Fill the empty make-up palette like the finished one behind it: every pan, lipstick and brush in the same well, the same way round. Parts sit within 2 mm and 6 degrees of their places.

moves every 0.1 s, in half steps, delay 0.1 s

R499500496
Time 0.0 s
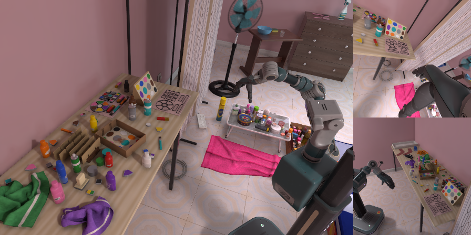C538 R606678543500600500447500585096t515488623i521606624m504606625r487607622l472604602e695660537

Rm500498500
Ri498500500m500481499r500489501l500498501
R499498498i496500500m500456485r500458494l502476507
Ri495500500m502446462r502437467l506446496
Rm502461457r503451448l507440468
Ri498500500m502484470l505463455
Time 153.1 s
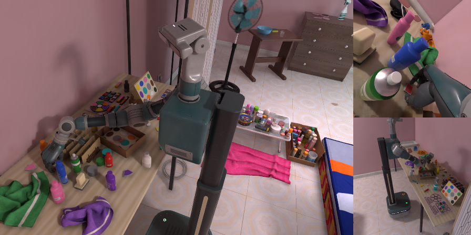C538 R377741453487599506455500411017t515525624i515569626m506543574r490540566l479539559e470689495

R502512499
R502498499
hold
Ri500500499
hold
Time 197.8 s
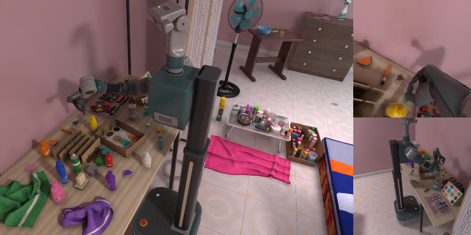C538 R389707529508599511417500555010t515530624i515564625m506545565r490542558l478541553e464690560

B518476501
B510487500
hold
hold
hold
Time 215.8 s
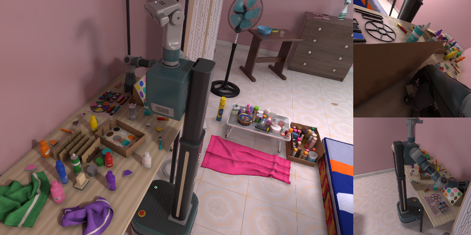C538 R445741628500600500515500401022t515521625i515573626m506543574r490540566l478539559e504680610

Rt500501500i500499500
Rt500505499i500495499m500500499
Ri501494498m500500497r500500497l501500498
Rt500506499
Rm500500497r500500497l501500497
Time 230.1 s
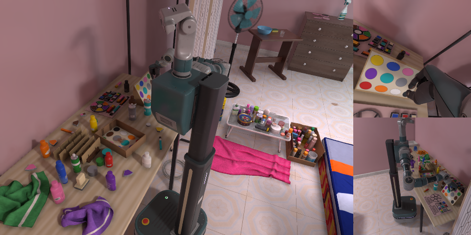C538 R478707626500600501417500556000t515536624i517554626m506544574r490540566l478539559e576662583

R440450453498468501500t500505500
R450460458498472501500t500501499i500498499
R456468464501476502500t500506498i501493498m500500498r500501499l501500499
R465478470501480502500t500505498m501500497r500500497l501501498
R473482475500486500500m501500497l501500497
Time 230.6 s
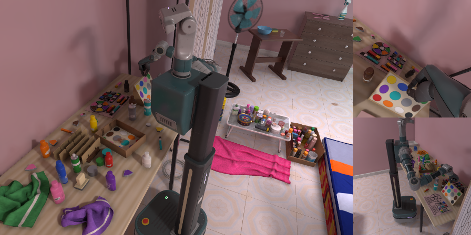C538 R464696615500600500405500532000t515540624i517551626m506544574r490540566l478539559e564667587

R485488486500492500500m500500497r500500497l500500497
Rm500500497l500500498
R501500497i500496499r500501498l500501499
Rt500504499
Rr500501499 B501500501
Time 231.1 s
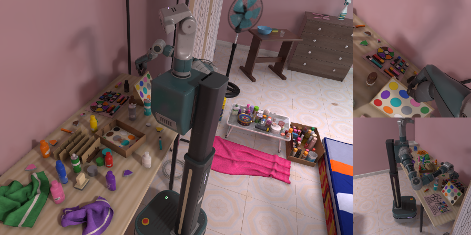C538 R460694612500600501403500525000t515539624i517550625m506544569r490540562l479540555e560669587

Ri501497499 B501506508
Ri500498499 B502517521
R498498494t500504499i500499500m500500501r500500501l500499501 B503530537
Rt500503499i500501500m500500502r500500502l500499502 B505542551
Rm500500503r500500503 B505552563
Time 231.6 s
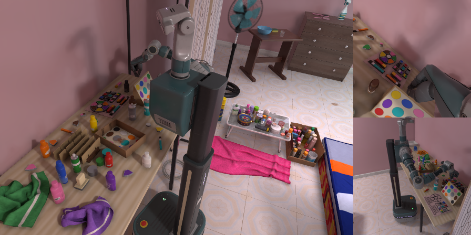C538 R450694605499600500402499520000t515538625i517549625m506544569r490541561l478540556e550669585

Rt500504499i501500500 B505559571
Rl501500501 B505563576
Rt500504499i500501500 B505564577
Rt500503499m500500501 B505562575
B504558570
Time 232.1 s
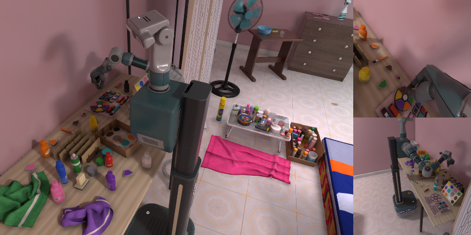C538 R401694557500600500400500495000t515539625i518550625m506544572r490541564l479539558e504669564

Rr500499501 B504551562
B503541551
B503530537
B502517522
hold
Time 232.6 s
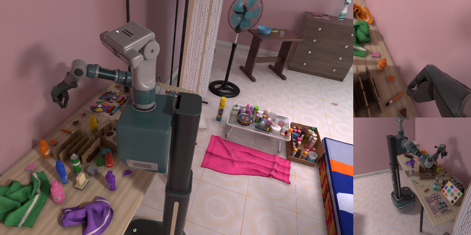C538 R371694510500600501403500475000t515538625i518550625m506544573r490540565l479539558e471669538

Rr500500499
hold
hold
hold
hold
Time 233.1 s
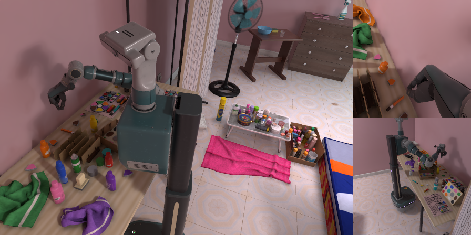C538 R370694508500600500404500474000t515538625i518550625m506544573r490540564l479539558e469669536

hold
hold
hold
hold
hold
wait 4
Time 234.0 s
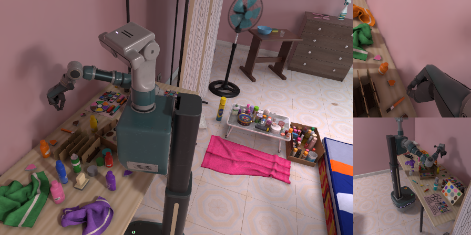C538 R370694507500600500404500474000t515538625i518550625m506544573r490540564l479539558e469669536

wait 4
R497504484500494500500
R491510472500488500500
R483516455500482500500
R479522442500476500500
R473528425500468500500
R470534415500464500500
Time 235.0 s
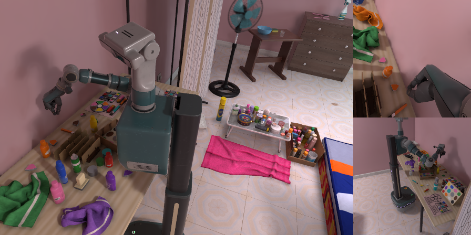C538 R367697500500600500407500462000t515538625i518550625m506544573r490540564l479539558e463673533

R465536408500460500500i500502500
R464538404500460500500
R463538403501458502500
R467542406501460502500t500503499
R468548411501462502500
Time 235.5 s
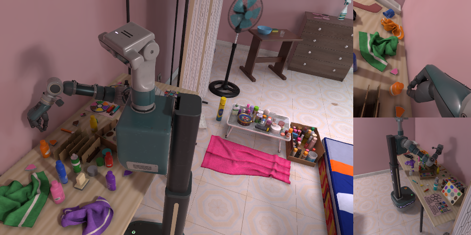C538 R357707477500600500426500433000t515538625i518550625m506544573r490540564l479539558e447681521

R471558419500464500500
R475568432500470500500i500501500
R480572446498478501500
R486568458501482502500m500500499
R488560464501484502500
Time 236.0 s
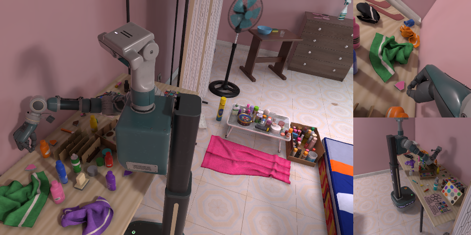C538 R350722458501600500448500415000t515538625i518549625m506544573r490540564l479539558e436687507

R491548473501488502500
R496540482
R499528492500498500500
R501520496t500503498
R501508497
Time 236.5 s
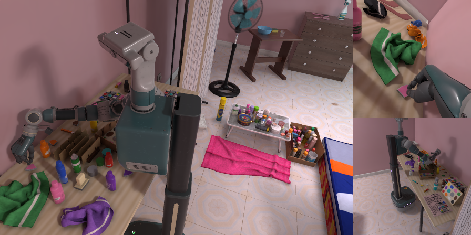C538 R348735453500600500455500410000t515538625i518549625m506544572r490540564l479539558e433690500

R501504497t500504499i500501500r500501499
Rt500505499i500500499m500500499r500501498l500500499
Rm500500498r500501498l500500498
Ri500501500m500500498r500500498
Rl500501499
Rt500504498
hold
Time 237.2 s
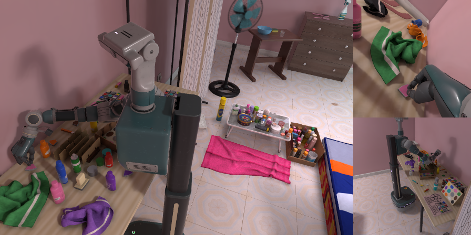C538 R347736453500600500455500410000t514538624i518549625m506544570r490541562l478540556e433690499

R504498499
Rt500505499m500500499l500500499
Rr500500499
hold
hold
Rt500504498l501500500
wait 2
R504500499
R504504501
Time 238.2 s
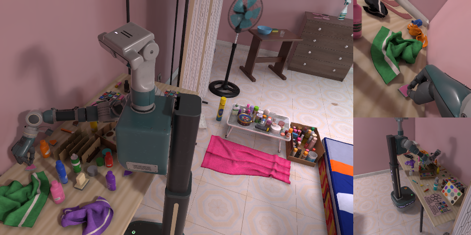C538 R348736453500600500455500410000t514538623i518549625m507544569r490541561l479540555e433690499

R504508501
R502508499
R501508497
R501508497i500502500
R504510499i500502500
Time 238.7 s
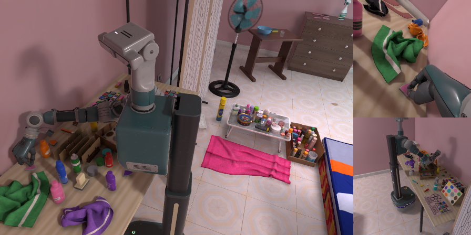C538 R348738453500600500455500410000t514538623i518549625m507544569r490541561l479540555e434691499

R504510499t500504499i500502500
R504508499i500502500
R501498497t501506498i501500499m500500499
Ri501499499m500500498r499501498l500500499
Ri501499499m500500497l500501498
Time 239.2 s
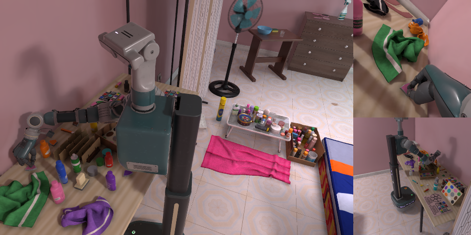C538 R348739453500600500455500410000t514538623i519549625m507544568r490541561l479540555e434691499

Rt500506498i500499499r500501498
Ri500500499m500500498r500501498l500500498
Ri500500499l500500499
R504500499t500503499i500503500
R506500500t500502499i500503500m500500501r500500501l501500501
R510502499i500503500m500500502r500499502l501499502
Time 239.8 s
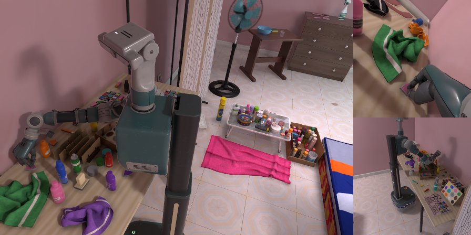C538 R348739453500600500455500410000t514538623i519549625m507544565r490542558l478541552e434691499

R515502499i500503500m500500502
R519502500i500503500m500500502r500500501
R525502500t501506498i500500499m500500501
R527502499i500498498m500500499r500501499l500501499
R530502501t501507498m500500498r500501498
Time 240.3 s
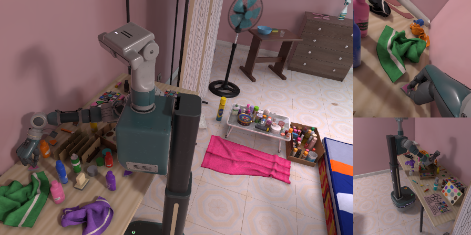C538 R352739453500600500455500410000t514539623i519549625m507544567r490542560l479540554e437692501

R530502501i500497499l500501498
R530502501t502508499m500501498
R529502499
R530502501t502509498i500496498m500500499
R530502501t502509498r500500499
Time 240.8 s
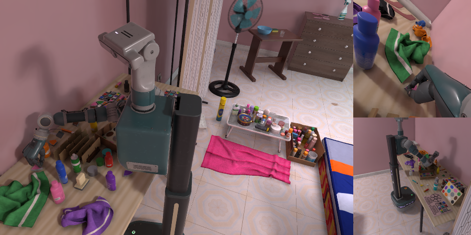C538 R359739454500600500455500410000t514539624i519548625m507545564r490542558l478541552e442694505

R530502501t502508498
R529500499i500497499m500500501r500500501l500500501
R529500499t502507498i499498499m500500502r500499502l501499502
R529500499t502507499m500500503r500499503l501499502
R530500501t501504499i499500500m500499504l501499502
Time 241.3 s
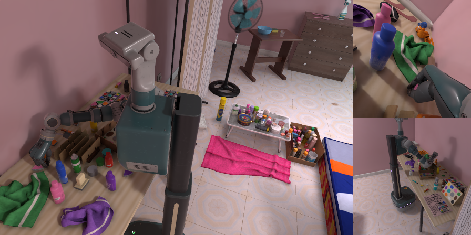C538 R366740454500600500455500410000t514539624i518549625m507544566r490542559l479541553e448695509

R528500501i500501500m500499504r500499503l500499502
R527502499t501503499i500501500m500500504r500499503l500499503
R525502500t502504499i501499499
R518502498t501503499i501500500r500500502
Ri500501500m500500501l500500501
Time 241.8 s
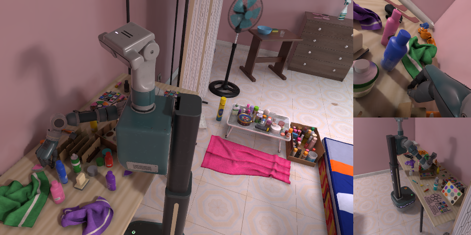C538 R373740455500600500456500410000t513539624i518549625m507544571r490540563l479539557e453695512

hold
Ri499500500
hold
hold
R501494497t502503499i501500500
R501490497t501494500i499509501
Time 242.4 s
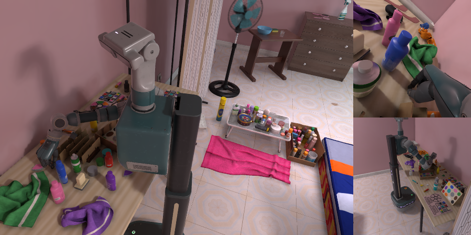C538 R373741454500600500456500410000t513539624i517550625m507544572r490541564l478539558e454695512

R502488499t501482500i498520502m500500502r500500502l501500501
R502488499t501478500i498526500l501500502
R502488499
R501490497l500500501
hold
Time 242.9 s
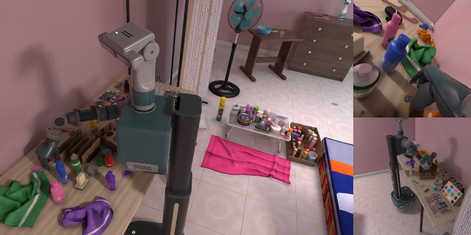C538 R373738454500600500455500410024t514519624i516573627m507544574r490541566l479539560e454694513

hold
hold
Rt501501501i500499500
R502496499t501504501i500497500
R502484499t501504500i500496500l500500499
R499468498500496500500t500508499i500492499m500500497r500500497l500500498
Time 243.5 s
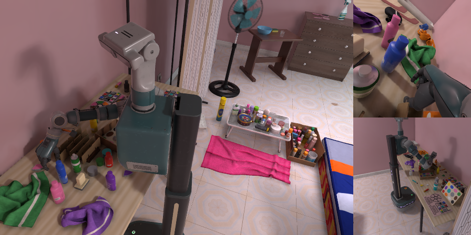C538 R373737455500600500456500410026t515519625i516575626m507544574r490541566l479539560e454694513

R499450498500488500500t500502499i500497499m499500500r499500500l501500500
R499440498500476500500t500499500i500501500m500500501r500500501l500500501
R497442497500458500500m500500502
R495456497500444500500
R495486497500438500500
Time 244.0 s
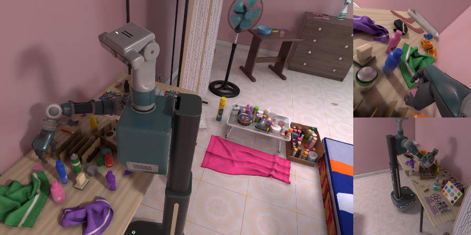C538 R372725454500600500476500403023t515521624i516573625m506544574r490541566l478539560e448690514

R495514497500440500500
R497532497500446500500
R497538499500454500500
R499540498500464500500
R499538498500474500500
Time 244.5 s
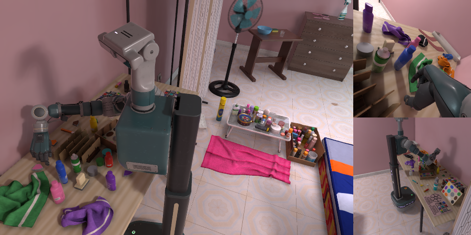C538 R371730454500600500523500403023t515520624i516573625m506544574r490541566l478539560e437687507

R499530498500484500500
R502520499
R502512499
R502506499503500501500
R501502497
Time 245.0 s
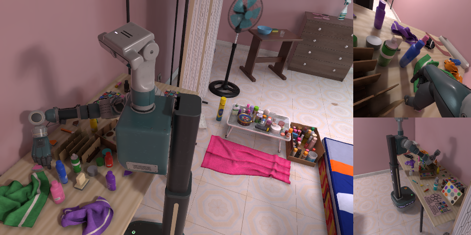C538 R370736454500600500532500405023t515520624i516573625m506544574r490541566l478539560e435688504

hold
hold
hold
hold
hold
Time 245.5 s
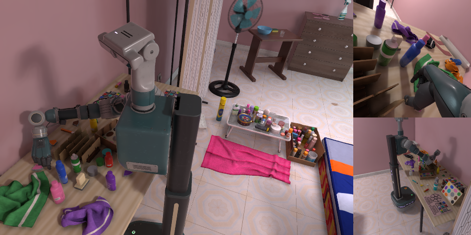C538 R370736454500600500533500405023t515520624i516573625m506544574r490541566l478539560e434688504

hold
hold
hold
R501486497t500499500i500501500
R499472498500502500500
R489456497500508500500
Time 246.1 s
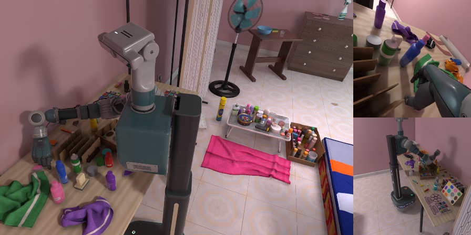C538 R370736454500600500532500405023t515520624i516573625m506544574r490541566l478539560e434688504

R476452497500516500500t500499500
R456460496500526500500
R444480496500532500500
R446508495500530500500
R459532497500524500500
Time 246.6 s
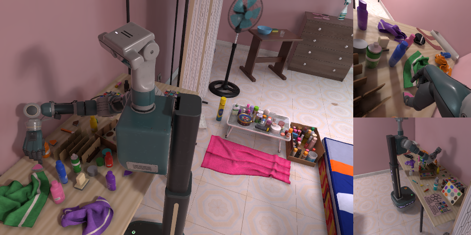C538 R362727454500600500516500401025t515519624i516574625m506544574r490541566l478539560e431685503

R476540497501516502500
R487536498501510502500
R495526497
R499518496
R499510498
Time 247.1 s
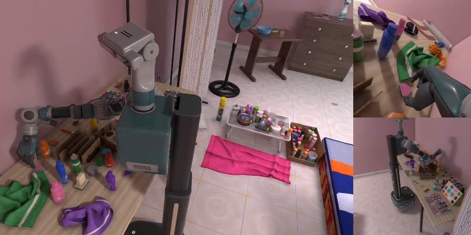C538 R355735454500600500503500400025t515519624i516574625m506544574r490541566l478539560e429686499

hold
hold
hold
R504500501500502500500
R505504503500506500500
R505508503500506500500
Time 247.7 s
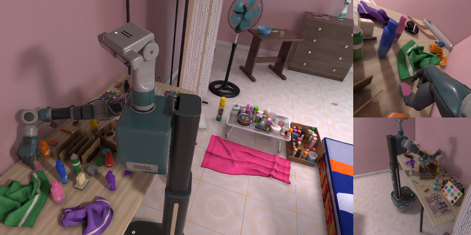C538 R355736454500600500503500400025t515519624i516574625m506544574r490541566l478539560e429687498

R502510499
R501512497
R501512497
R504510499
R504510499
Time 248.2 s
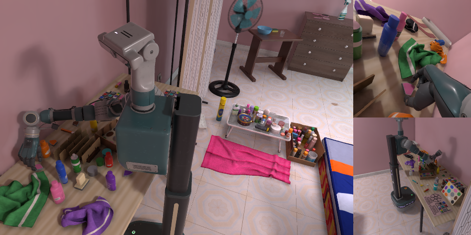C538 R355739454500600500500500400025t515519624i516574625m506544574r490541566l478539560e430688498

R501512497
R501512497
R501510497
R502510499
R502498499i499501500
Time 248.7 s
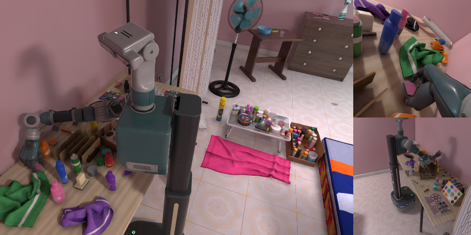C538 R355742454500600500500500400025t515519624i516574625m506544574r490541566l478539560e430689497

hold
hold
hold
hold
hold
Rt500505500i500495500
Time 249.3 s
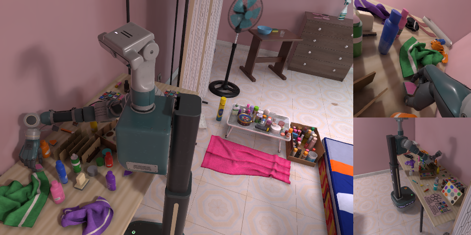C538 R355742454500600500500500400025t515519624i515575625m506544574r490541566l478539560e430689497

hold
R503496497i500495500
Rt500504500i500495500
R502498499t500502499i501497499
Rt500506499i501493499m500500497r500500497l501500497
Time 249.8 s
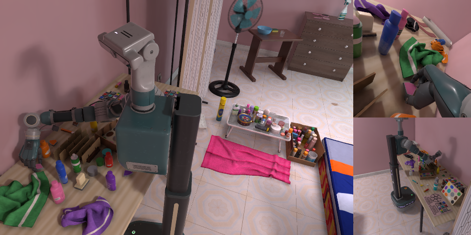C538 R356741454500600500500500400019t515523624i515570626m506544574r490541566l478539560e430689498

hold
Rt500507499m500500497r500500497
Rt500508499i500493499m500500497r500500497l500500497
Rm500500497
Ri501492498m500500497r499500497l500501498
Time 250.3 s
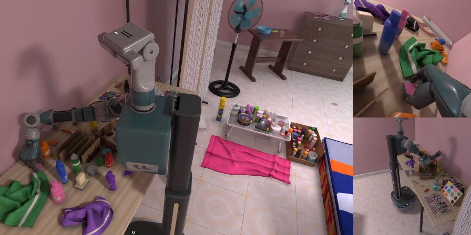C538 R356741454500600500500500400018t515524624i515570626m506544570r491540562l479539556e430689498

hold
R501496497m500500497r500501498l500501498
R501484497
R501468497
R504450501501502502500m500501499r500501498l500501499
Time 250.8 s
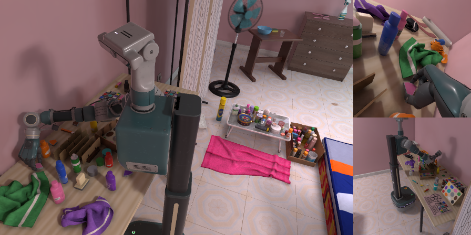C538 R355740454500600500500500400018t515524624i515569625m507544566r490541559l478540553e430688498

R506434504500504500500
R511416513500508500500
R513404521500510500500
R518398530500514500500
R524404540499520498500
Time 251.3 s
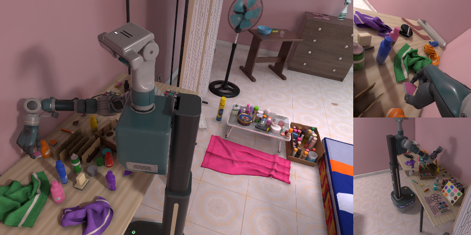C538 R357720458499600500494500400018t515524624i515569625m506545565r490542557l478541552e432685504

R535430562499528498500
R546458582500536500500
R552476592500542500500
R552480594499544498500
R552484594499544498500
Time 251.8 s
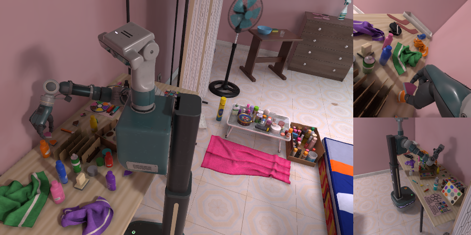C538 R368706477499600500466500406018t515524624i515569625m506545565r490542557l478541552e445680520

R552484592500542500500e597462563
R547484585500540500500
R543486578500536500500
R537490566502530499500
R533492554502524499500
